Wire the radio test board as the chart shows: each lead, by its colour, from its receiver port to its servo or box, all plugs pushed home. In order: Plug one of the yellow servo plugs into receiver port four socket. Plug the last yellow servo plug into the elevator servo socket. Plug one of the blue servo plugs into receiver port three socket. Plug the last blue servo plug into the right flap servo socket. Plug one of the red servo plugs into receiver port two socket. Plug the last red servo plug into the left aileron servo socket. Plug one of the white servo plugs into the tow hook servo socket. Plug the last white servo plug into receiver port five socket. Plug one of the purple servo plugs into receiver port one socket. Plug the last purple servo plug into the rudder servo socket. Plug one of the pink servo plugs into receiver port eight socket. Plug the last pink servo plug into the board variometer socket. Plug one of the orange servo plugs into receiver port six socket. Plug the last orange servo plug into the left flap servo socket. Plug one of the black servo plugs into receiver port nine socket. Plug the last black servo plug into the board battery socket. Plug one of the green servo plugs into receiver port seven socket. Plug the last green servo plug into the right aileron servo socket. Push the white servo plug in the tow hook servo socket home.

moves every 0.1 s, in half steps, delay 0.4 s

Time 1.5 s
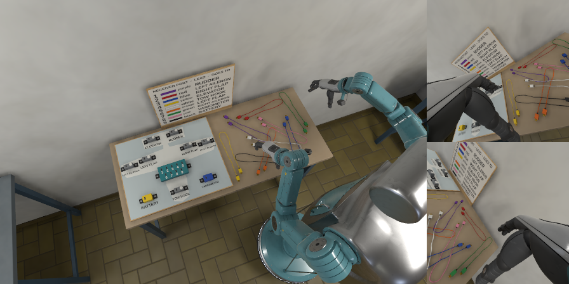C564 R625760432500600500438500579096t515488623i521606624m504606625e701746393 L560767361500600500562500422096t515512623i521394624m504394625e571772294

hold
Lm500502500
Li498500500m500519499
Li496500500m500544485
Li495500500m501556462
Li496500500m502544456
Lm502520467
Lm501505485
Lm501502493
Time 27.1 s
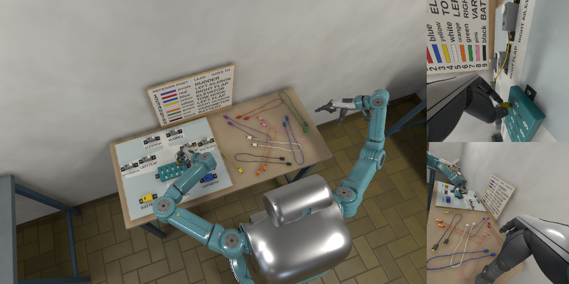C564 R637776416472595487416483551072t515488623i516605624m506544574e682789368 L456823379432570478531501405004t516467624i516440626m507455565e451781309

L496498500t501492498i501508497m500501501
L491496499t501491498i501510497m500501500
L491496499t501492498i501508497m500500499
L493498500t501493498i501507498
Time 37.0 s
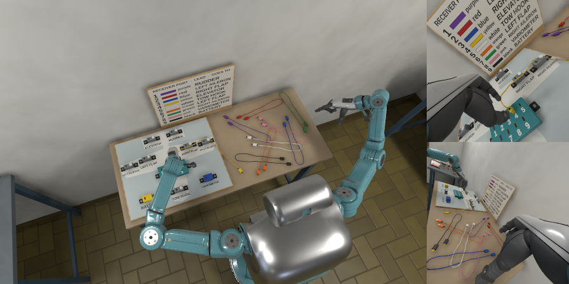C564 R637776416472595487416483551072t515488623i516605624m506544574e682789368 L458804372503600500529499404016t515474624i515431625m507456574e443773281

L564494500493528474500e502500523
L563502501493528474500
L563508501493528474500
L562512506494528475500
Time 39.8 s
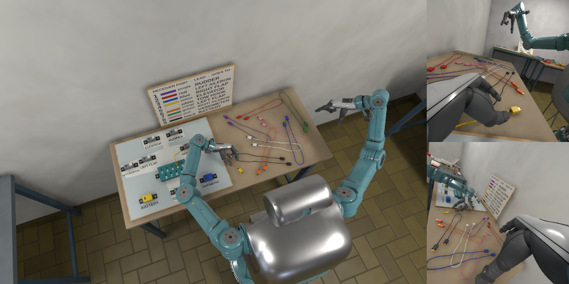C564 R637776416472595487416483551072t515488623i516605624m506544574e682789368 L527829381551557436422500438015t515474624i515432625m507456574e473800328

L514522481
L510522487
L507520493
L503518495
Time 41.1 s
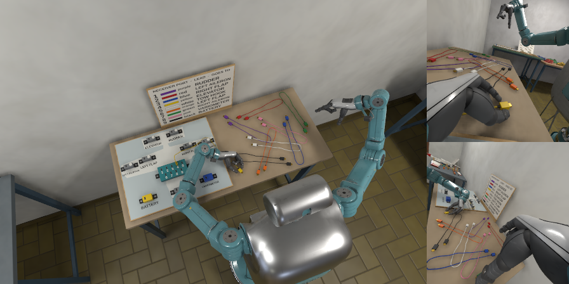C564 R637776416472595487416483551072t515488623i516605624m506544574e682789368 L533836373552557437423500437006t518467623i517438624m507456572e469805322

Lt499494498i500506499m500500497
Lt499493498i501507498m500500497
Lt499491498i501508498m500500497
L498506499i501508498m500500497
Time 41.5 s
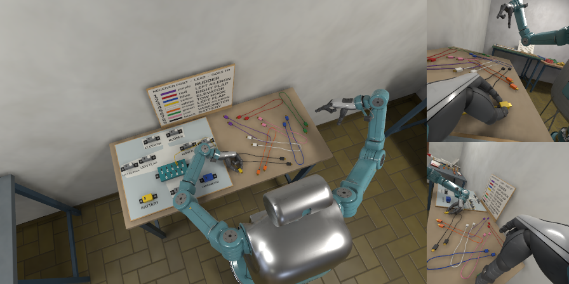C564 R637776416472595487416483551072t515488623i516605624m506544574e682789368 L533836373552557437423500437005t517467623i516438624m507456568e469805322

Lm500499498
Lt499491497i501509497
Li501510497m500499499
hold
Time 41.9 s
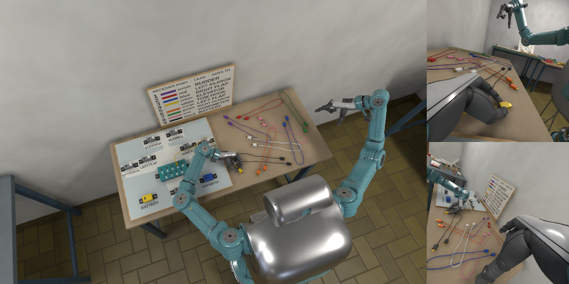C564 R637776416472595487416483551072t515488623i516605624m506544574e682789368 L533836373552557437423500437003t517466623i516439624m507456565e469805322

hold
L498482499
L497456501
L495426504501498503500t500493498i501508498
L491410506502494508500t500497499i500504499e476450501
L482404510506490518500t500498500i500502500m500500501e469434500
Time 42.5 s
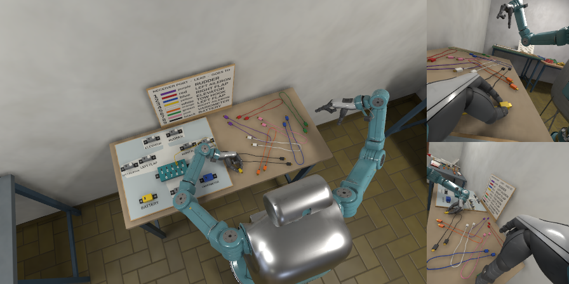C564 R637776416472595487416483551072t515488623i516605624m506544574e682789368 L533836373552557437423500437004t517466623i516439624m507455563e469805322

L476408516507484526500
L472422518507482530500t501496499i501504499
L472436518509480531500t501494498i501506498
L472450518509480531500t501493498i501508497
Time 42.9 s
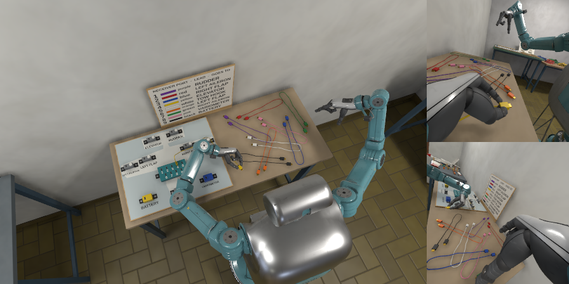C564 R637776416472595487416483551072t515488623i516605624m506544574e682789368 L532820374551561439425497434004t516466623i516439624m507455563e464795322

L471458520509482531500t500498499i500503499
L470466521509482531500
L470472521509480531500m500501501
L468478520509480531500
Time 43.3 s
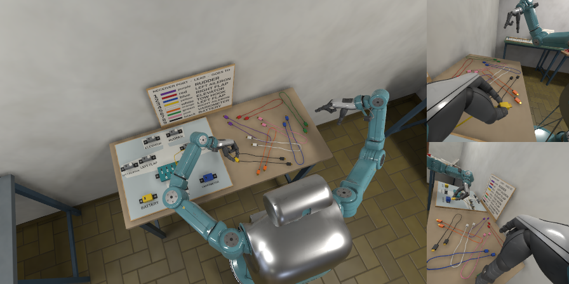C564 R637776416472595487416483551072t515488623i516605624m506544574e682789368 L526805378543575450436486424004t516466623i516439625m507455564e460781321

L467482522509482531500
L469484523508482533500
L469488523508480533500e507458504
L469490523509480531500
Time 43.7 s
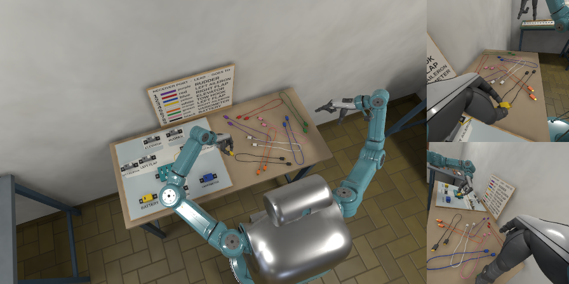C564 R637776416472595487416483551072t515488623i516605624m506544574e682789368 L519798383531587461452478415005t516467623i516439624m507455564e459772321

L466492524509482531500
L466496524509482531500
L468498525510482532500
L468500525509482534500
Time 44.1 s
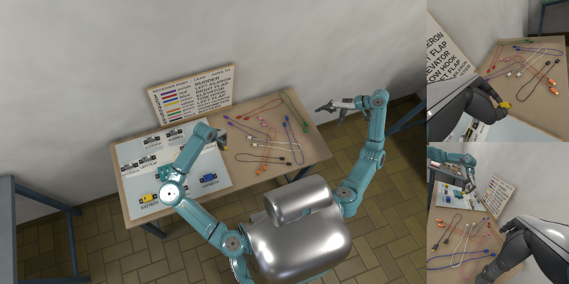C564 R637776416472595487416483551072t515488623i516605624m506544574e682789368 L511795389514594470471475408004t516467623i516439624m507456564e460764322

L465502525508480533500
L464504527509480531500
L463506529509482531500
L460508530509482531500
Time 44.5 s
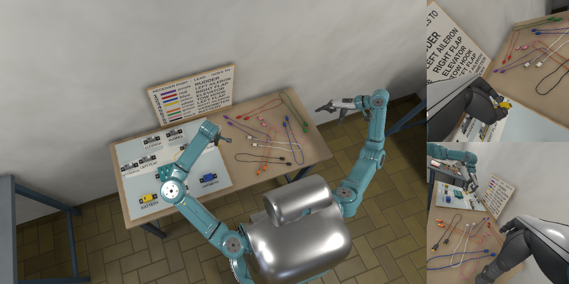C564 R637776416473595487416483551072t515488623i516605624m506544574e682789368 L503794394495597477490477403004t516467623i516439624m507456564e463759324

L460510530509482531500
L459512531510480532500
L456514534509480534500t501496500i500504499e527494521
L451518538508482533500t501495499i501505498e531498526
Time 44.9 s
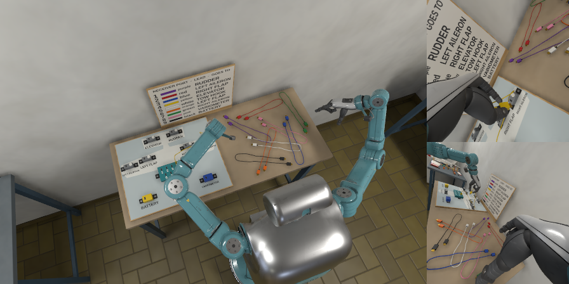C564 R637776416473595487416483551072t515488623i516605624m506544574e682789368 L495795401475595481509483402004t516467623i516439624m507456564e467756328

L451516538507484530500t501493499i501507498m499499499
L468512525506490518500t501492498i501508498
L489504507503496507500t501491498i501509498
Lt501493498i501507498m500500499
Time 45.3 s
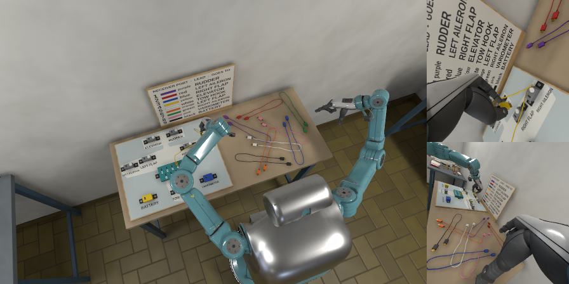C564 R637776416473595487416483551072t515488623i516605624m506544574e682789368 L484798408456588482526494404004t516467624i516439624m507456564e473755333

Lt500497499i500504499
Lt500498499i500503499m500500501
hold
Lt500495499i500504499 B501502500
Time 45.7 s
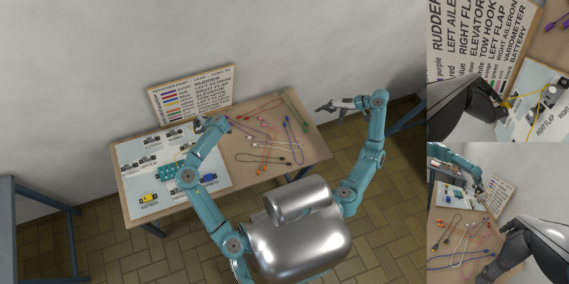C564 R637776416473595487416483551072t515488623i516605624m506544574e682789368 L479800412448583482533500406004t517466624i516439625m506455563e475757335

Lm500500501 B503511500
B506524500
B510536500
B513545500
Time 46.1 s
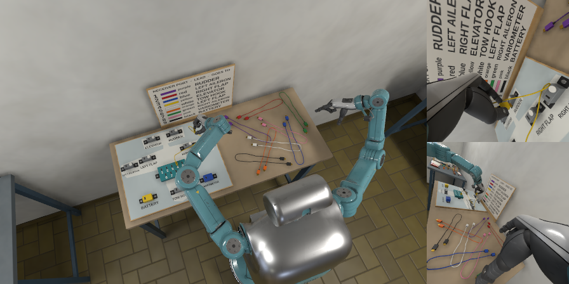C564 R637776416472595487416483551072t515488623i516605624m506544574e682789368 L479800412447583482533500406005t517467624i516439625m506455564e475757335

B514552500
B515557500
B516560500
B516559501
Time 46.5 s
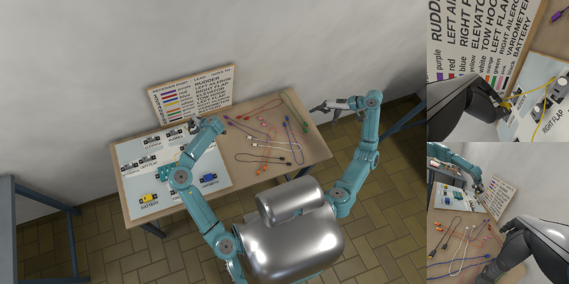C564 R624776415472595487416483551072t515488623i516605624m506544574e667789367 L466799411447583482533500406004t517466624i515439625m506455564e460757334

B515555501
B513548500
B511540499
B508530500
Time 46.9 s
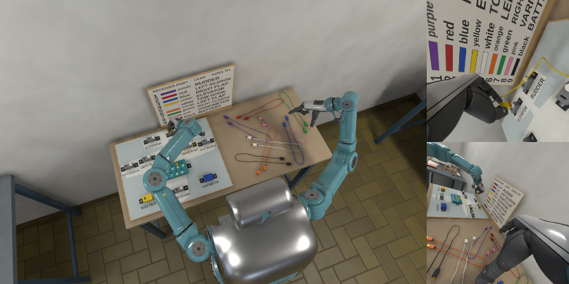C564 R597776413472595487416483551072t515488623i516605624m506544574e640789366 L440800409448583482533500406004t517466624i515439625m506455564e433757332

B505518500
hold
hold
hold
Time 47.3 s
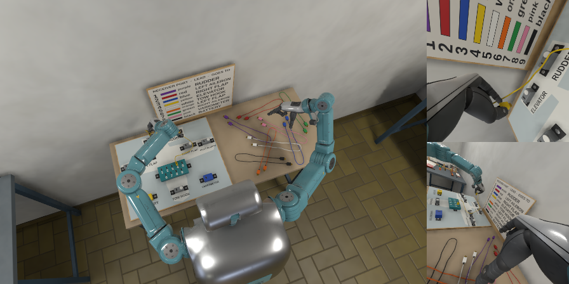C564 R578776412473595487415483551072t515488623i516605624m506544574e624789364 L420800408448583482533500406004t517466624i515439625m506455564e417757331

hold
hold
hold
L502500501
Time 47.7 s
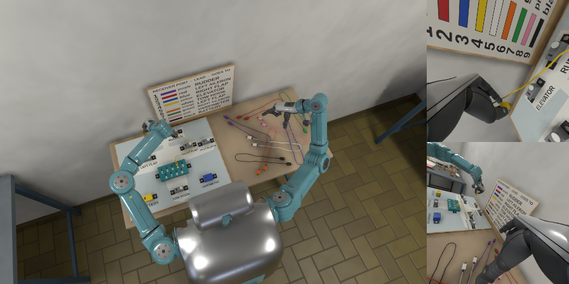C564 R574776412472595487416483551072t515488623i516605624m506544574e619789364 L416799408447583482533500405004t517466624i515439625m506455564e412757330

hold
hold
hold
L493536519
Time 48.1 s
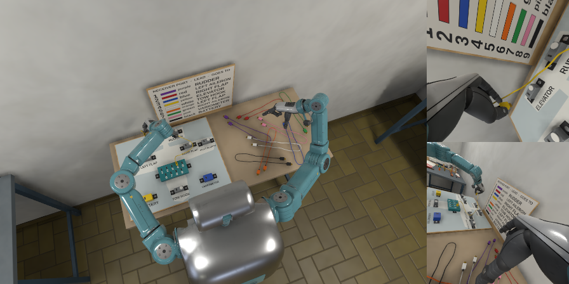C564 R574776412472595487416483551072t515488623i516605624m506544574e619789364 L416800408448583482533500406004t517466624i515439625m506455564e412757330

L488570535
L488576535t499495499i501505499
L491562525t499494498i501507498
L494548513t499492498i501508498m500500499
L496536507t500495499i501505499
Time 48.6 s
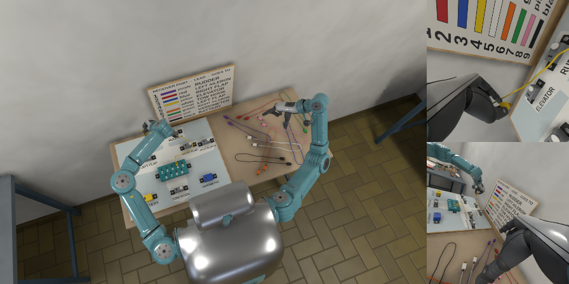C564 R574776411472595487416483551072t515488623i516605624m506544574e619789364 L415805411448583482533500406004t517466624i515439625m506455564e414761333

L498520503m500501500
Lm500500501
Li500506499
hold
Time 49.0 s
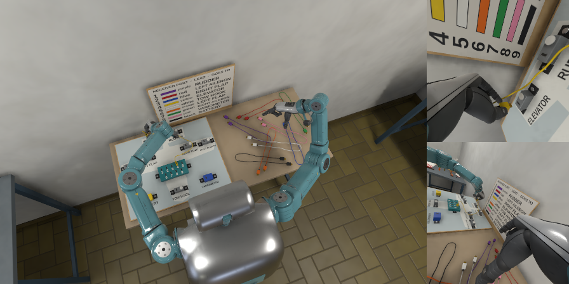C564 R574776412473595487416483551072t515488623i516605624m506544574e619789364 L413817415448583481533500406003t515465624i515439625m506455564e416768335

hold
hold
L504506500500500507500t500494498i501507498m500500501
L511514502503500511500
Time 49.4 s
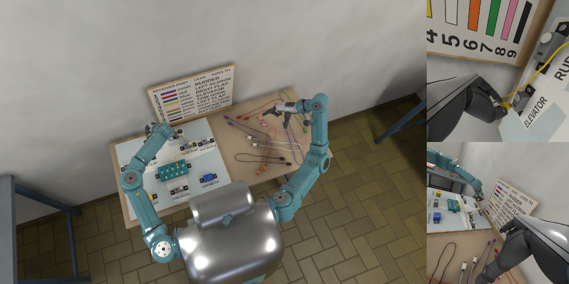C564 R574776412472595487416483551072t515488623i516605624m506544574e619789364 L413819415447583482533500406004t515466624i516438625m506456564e416768335

L509516501502498508500
L503512499
Le503496502
hold
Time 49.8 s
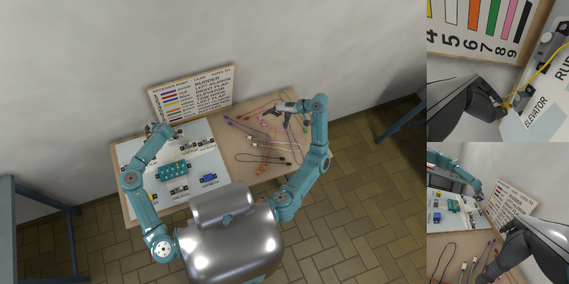C564 R573776412473595487416483551072t515488623i516605624m506544574e619789364 L414820416445582482533501406004t515466624i515439626m506456565e417769336

Lt501493498i501507498
Lt501494499i501506498
Lt501493498i501507498
Lt501492498i501508498m500500499
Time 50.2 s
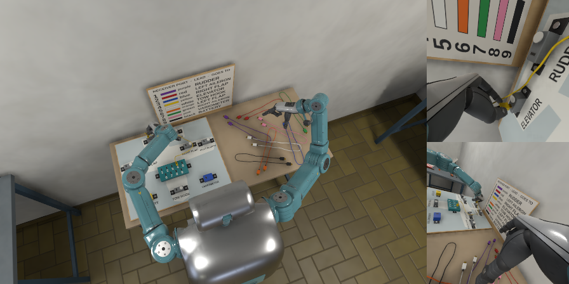C564 R574776412472595487416483551072t515488623i516605624m506544574e619789364 L415821416443580482533503406004t515466624i515439626m506456565e418769336

Lt501489497i501510497
L497498501t501488496i502512496m500500498
L497496501t501486496i502513496
L497496501t501489497i502511497m500499499
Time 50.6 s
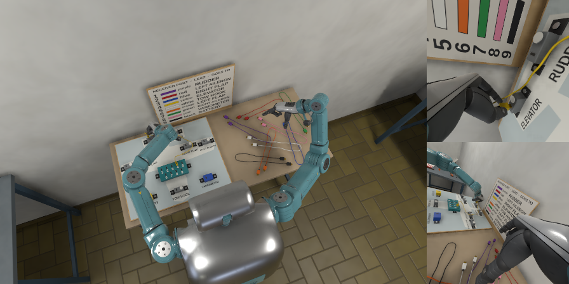C564 R574776412472595487416483551072t515488623i516605624m506544574e619789364 L415821416443580482534503406003t515466624i515439625m506456565e418769336

L497498501t501493498i501507498
L497502501t501494498i501507498
L497504501498500499500m500501501
L497504501492498497500
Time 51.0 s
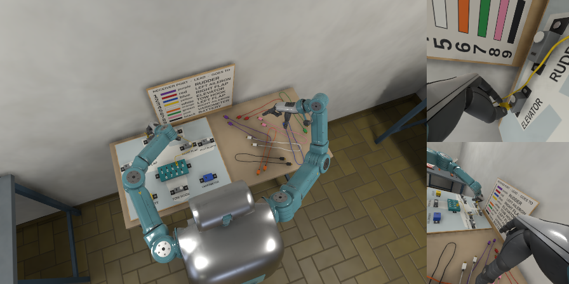C564 R574776412472595487416483551072t515488623i516605624m506544574e619789364 L414821416443580482534503406003t515465624i515439625m507456563e418769336

L500504500490496496500m500501502
L501504498503494502500
L501504498519494507500t501493498
L501506498516496505500t501491498i501509497m500499500
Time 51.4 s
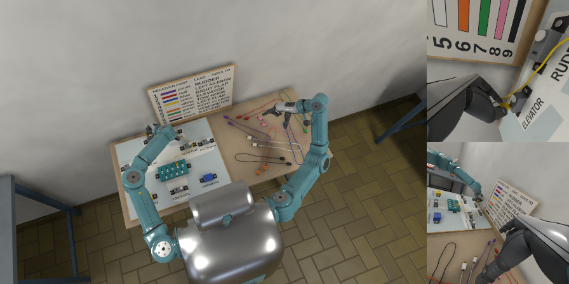C564 R574776412472595487416483551072t515488623i516605624m506544574e619789364 L414821416444580481534502406004t515466624i515439626m507455563e419769337

L500506500503496502500t501490498i501510497m500499499
L499506502494498499500t502489497i502511496m500499498
L499506502489502495500t502487496i502512496
Lt502486496i502514496
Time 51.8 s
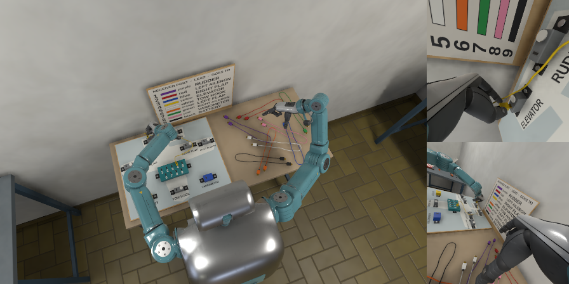C564 R574776412472595487416483551072t515488623i516605624m506544574e619789364 L414822416443580483537507408003t515466624i515439626m507456565e419770337

hold
L498504499498500499500
Lt503487496
hold
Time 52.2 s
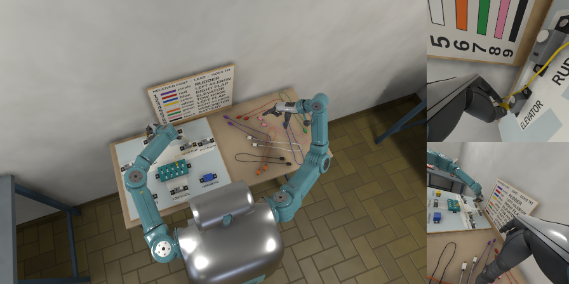C564 R574776412472595487416483551072t515488623i516605624m506544574e619789364 L414822416444580479538502407003t514465624i516439625m507455563e420770337

hold
L500506496510492506500t503482494i503519493
L500508496520486510500i503520492
L501510498508482505500t503481493
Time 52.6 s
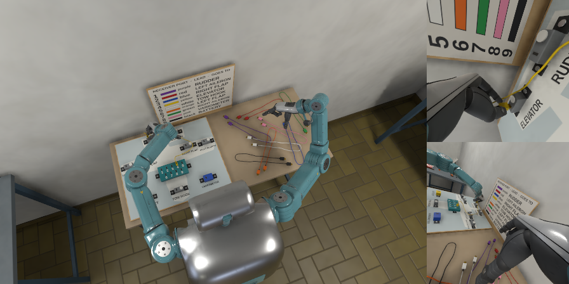C564 R574776412472595487416483551072t515488623i516605624m506544574e619789364 L414822416444580479538502407002t514464624i515439626m507455563e420770337

L500510500490484496500
L502512501487496494500
L502512497492510497500
L499512494505516503500e470492484
